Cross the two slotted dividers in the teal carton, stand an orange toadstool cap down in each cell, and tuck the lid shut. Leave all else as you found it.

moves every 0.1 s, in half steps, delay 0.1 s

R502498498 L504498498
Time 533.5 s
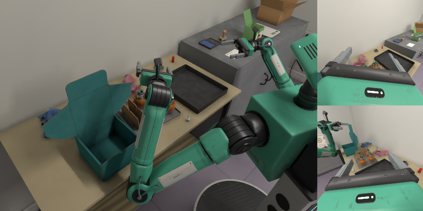C542 R595652528403510479478492597110e705713508 L501632453492513599598519506110e491708362

R502494498 L502494498
R504486500e498488500 L502486500e500486500
R504474500e500476498 L504474500e502476500
R504464498e500464498 L504462498e502464500
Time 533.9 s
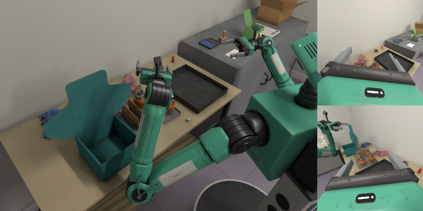C542 R595649528403510479478492597110e705710508 L501629453492513599598519506110e491705362

R502454498e498458502 L504452498e498454500
R502444498e497450506 L502444498e492444499
R502446500e497452504 L502446498e492448499
R504454500e498458502 L504454498e498454500
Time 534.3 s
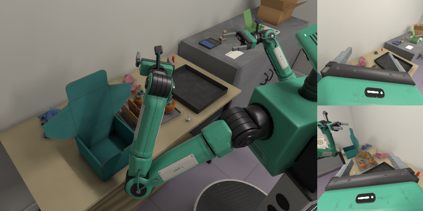C542 R595638528403510479478492597110e705700509 L501618453492513599598519506110e490694362

R504462498e500464498 L504460500e502462500
R504462498e500462498 L504460500e502462500
R502458500e500460500 L504458498e500460500
R502456500e498458502 L504456498e498458500
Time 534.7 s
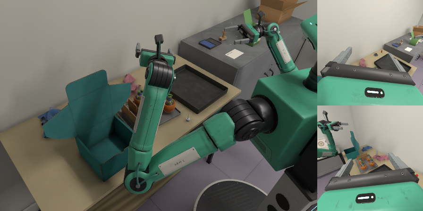C542 R595630528403510479478492597110e705691508 L501609453492513599598519506110e490685362

R504460498e500462500 L504458498e500460500
R504460498e500462498 L504460500e502462500
R504456500e498460500 L504458500e500458500
R502458500e498460500 L502458498e500458498
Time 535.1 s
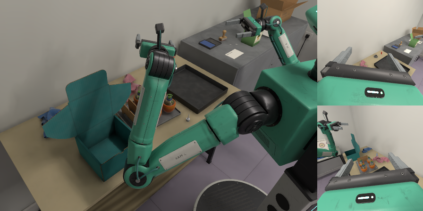C542 R595621528403510479478492597110e705682508 L501600453492513599598519506110e490676362

R502460498e500462500 L502458498e500460500
R504460498e500462498 L504458498e500460500
R504458498e500460498 L504458498e500460500
R504464498e500462496 L504462498e504466500
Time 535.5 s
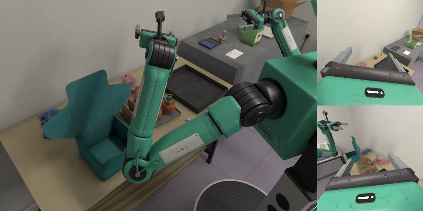C542 R595612528403510479478492597110e705674508 L501591453492513599598519506110e490667362

R504474500e501470494 L504472500e508476499
R504486500e500484496 L504486500e506488499
hold
hold
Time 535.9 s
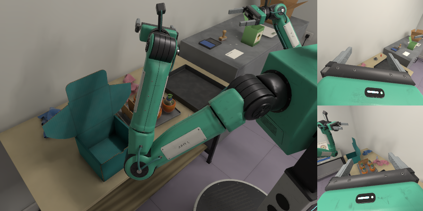C542 R595609528403510479478492597110e705670507 L501588453492513599598519506110e492665362

R502496498
hold
hold
B499503502
B496510507
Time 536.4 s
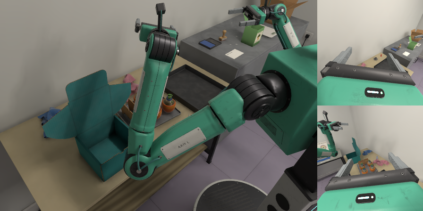C542 R595609528403510479478492597110e704670507 L501588453492513599598519506110e491664362

B491520515
B486530522
B482539528
B479547533
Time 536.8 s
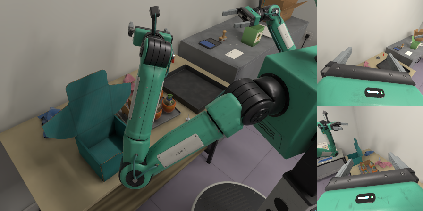C542 R581609518404509474473492596110e688670502 L491588439486513598597520511110e484664343

B476552538
B473556542
B472559543
B472560544
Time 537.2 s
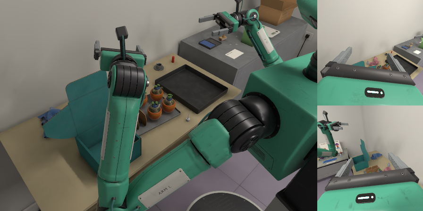C542 R547609491408510463462492592110e655670488 L467588402475513596596519522110e472664305

B472559544
B473555541
B476551538
B479546534
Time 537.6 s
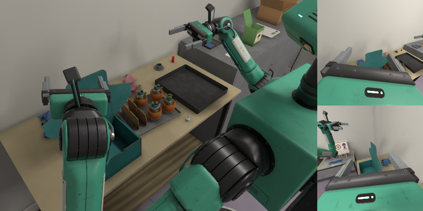C542 R516609458413510451450492586110e624670469 L448588359463513592592519534110e465664265

B483539528
B487529521
B491520514
B495510507
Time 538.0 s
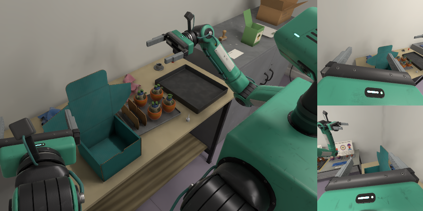C542 R499609436417510445444492582110e608670458 L439588332456513589589519541110e464664243

hold
hold
hold
hold
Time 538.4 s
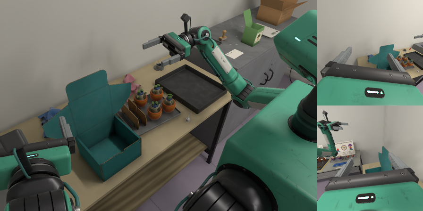C542 R498609435418510444443492582110e608670457 L439588331455513588589520542110e464664242

hold
hold
hold
hold
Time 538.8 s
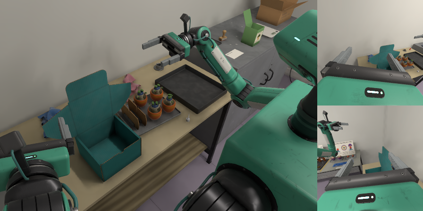C542 R498609434418510444443492582110e607670457 L439588330455513588589519542110e464664242

E489501
E465502
E432503
E399505
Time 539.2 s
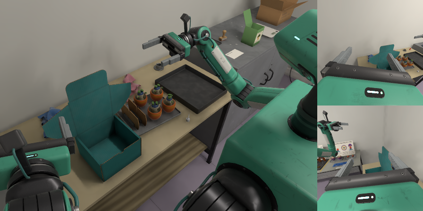C542 R498609434418510444443492582110e608670457 L439588330455513588589519542110e464664242

E375506
E362507
E362507
L504498499 E376506
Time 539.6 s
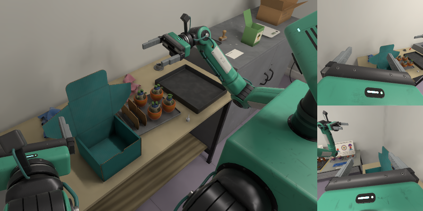C542 R498609435418510444443492582110e608670457 L439588330455513588589519542110e464664242

E403505
E439503
hold
hold
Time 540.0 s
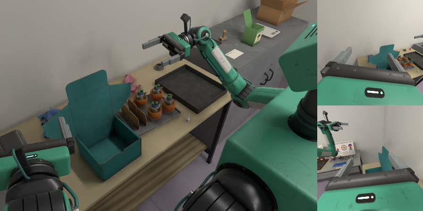C542 R498609434418510444443492582110e608670457 L439588330455513588589519542110e464664242

hold
hold
hold
hold
L498524538496498496494
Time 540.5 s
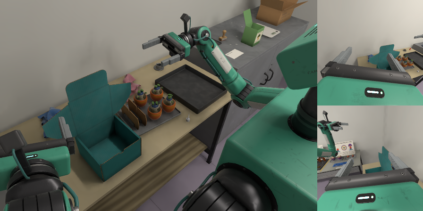C542 R498609434418510444443492582110e608670457 L439588330455513588589519542110e464664242

L494548576492496491487
L495558592490496490500
L497560590490494490494
L497560590490494490500
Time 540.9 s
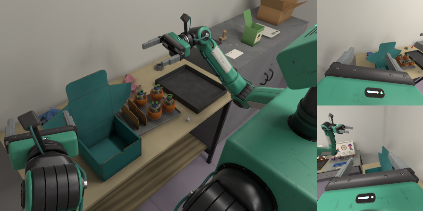C542 R498609435418510444443492582110e608670457 L437600348453522586588516544091e461657240

L495556589489496491494
L495552581489496491500
L495550572490496490500e456440527
L495552572493496490494e459492563
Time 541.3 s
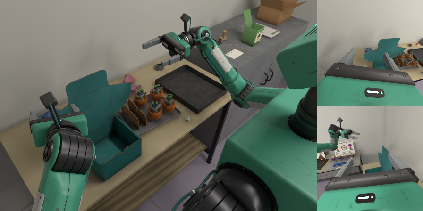C542 R498609434418510444443492582110e608670457 L435612366453532582588513546085e451641242

L495556581490496490500e459538600
L497558588490496490493
L500560591490496490500
L508560588489496489494
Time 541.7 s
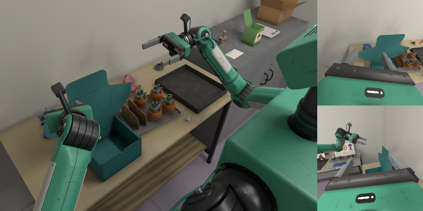C542 R498609435418510444443492582110e608670457 L434625385453541578587510548072e445652265

L517560585489496489500
L525562582489494491493
L534562579489494491500
L542562577490496490494
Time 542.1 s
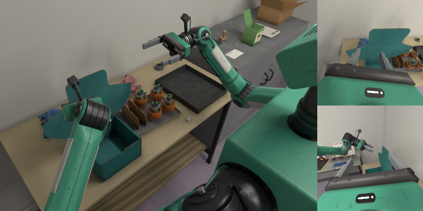C542 R498609435418510444443492582110e608670457 L439639403453551572586508550059e445661288

L551562571489496489500
L555562567489494489494
L558560567490494490500
L559560565490496490493
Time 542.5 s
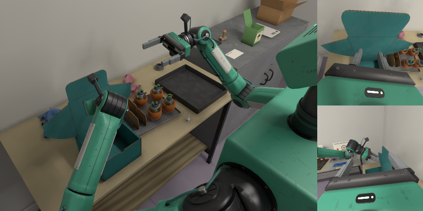C542 R498609435418510444443492582110e608670457 L450653419455561566585505553047e450668307

L559560565490496490500
L559560565490496490494e514494568
L561560564490496490500e494464562
L556560562490494490494e498464564
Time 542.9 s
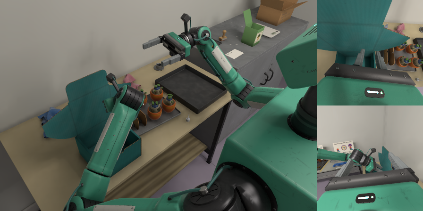C542 R498609435418510444443492582110e608670457 L463666434458569559583503556034e454667323

L558560564490496490500e505464568
L558560564490496487494e511468571
L556558562490496487500e518470572
L545560554492496491500e525484560
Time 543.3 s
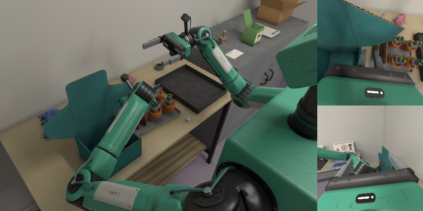C542 R498609435418510444443492582110e608670457 L475680448462577552581501559022e456661338

L524560544496498496500e518486541
L508546525499500496500e506486523
L500520508500500497500
L499502499501500499497
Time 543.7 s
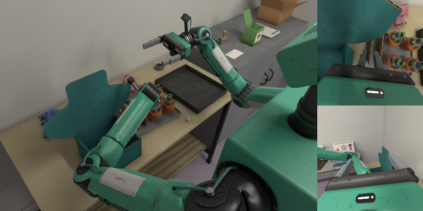C542 R498609435418510444443492582110e608670457 L478690455463579549580500560022e459658344

L500498497500500500497
L500496497
hold
L500498497
hold
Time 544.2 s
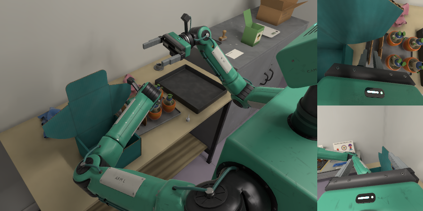C542 R498609435418510444443492582110e608670457 L478690455463579549580500560019e459658344

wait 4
L500496494
hold
hold
hold
L503520503500502500500
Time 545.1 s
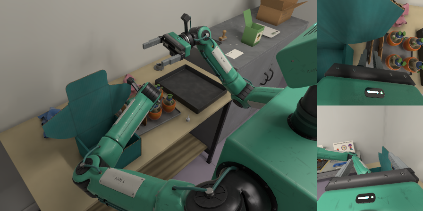C542 R498609435418510444443492582110e608670457 L478690454463579549580500560019e459658344

L504544507
L506552509501502499500
L504548507503502500500
L503542506501502501500
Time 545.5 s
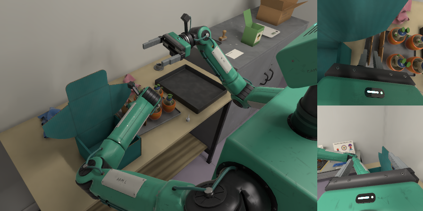C542 R498609435418510444443492582110e608670457 L479699457464579550581500559019e461662344

L501536501
L500528500
L500524497e499496501
L500514497e496490504
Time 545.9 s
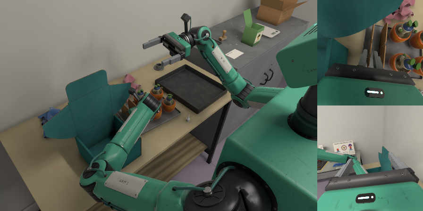C542 R498609435418510444443492582110e608670457 L479707457464579550581500558019e462664343

hold
hold
L501498499500500500487
hold
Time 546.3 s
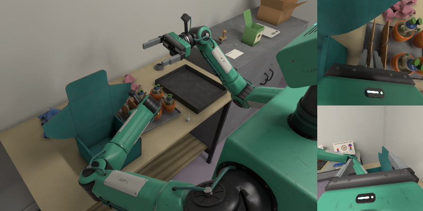C542 R498609435418510444443492582110e608670457 L479708457464579550582500558009e462663344

hold
L500498497
hold
hold
L500488497
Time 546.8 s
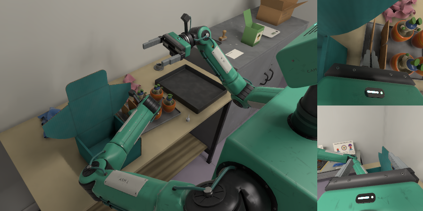C542 R498609435418510444443492582110e608670457 L479708457464579550582500558003e462663344

L500478497
L500470497
L500468497
L500460497
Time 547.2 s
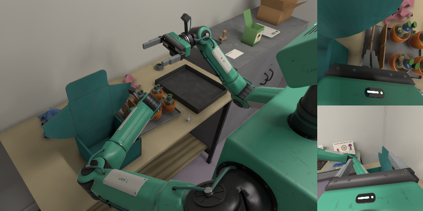C542 R498609435418510444443492582110e608670457 L479703457464579550582500558003e461661344

L501452499
L501448499
L501454499
L501472499
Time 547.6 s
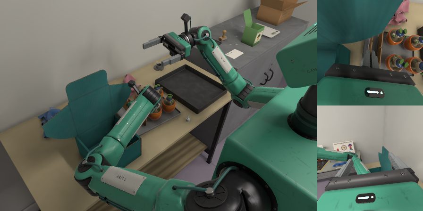C542 R498609435418510444443492582110e608670457 L479693457464579550582500558003e459657345

hold
L500498497
hold
L504496490500500500497
L527488462
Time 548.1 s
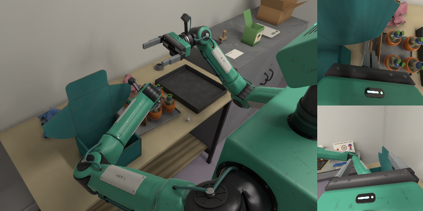C542 R498609435418510444443492582110e608670457 L480692457464579550582500558003e459657345

L550482431
L560476415500500500504
L557476415500500497500
L544474425500498492500
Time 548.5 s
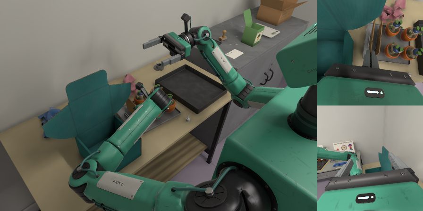C542 R499608435418510444443492582110e608670457 L491687440465579551582499558002e456660338

L526470438503496483500
L509468452506496475500
L497470463506494469500e479504453
L489468469507494465500e479502450
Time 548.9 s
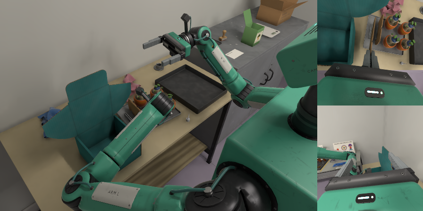C542 R498609435418510444443492582110e608670457 L494681430477582552578483560002e452661329

R500502497500502497493 L487466470507494465500
R494520506499512490500 L487464470507494465500
R491540514496522482494 L486464472507494465500
R491550520494528477500 L487464470507494465500
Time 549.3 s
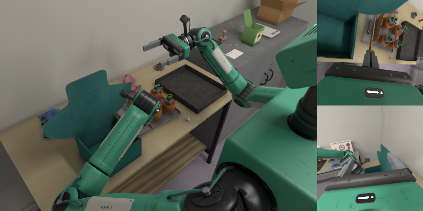C542 R497613436414515451450497587097e611669458 L491674423497583556567460562002e449662318

R490552521494530477493 L487462473509494466500
R490552521494528477500 L487462473509494466500
R491552520494528477493 L489460472507494465500
R491552520494528475500 L489458472507494465500
